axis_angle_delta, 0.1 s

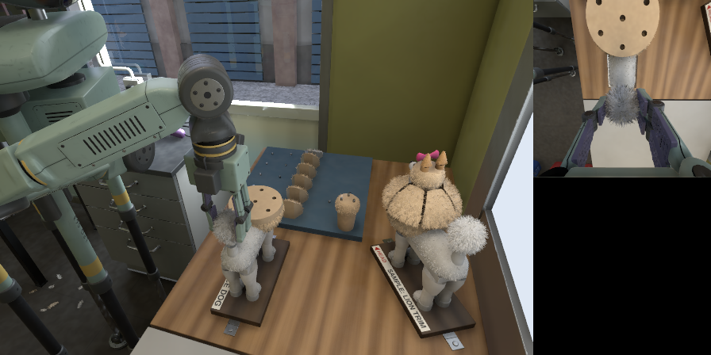R 483 -307 235, -1 0 -100, 92 -40 -1, 43. Base. Camera 538 -744 631, 3 82 -57, 99 -9 -7

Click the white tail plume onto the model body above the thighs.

position: 0.0 0.0 -0.3; gripper: 3.9
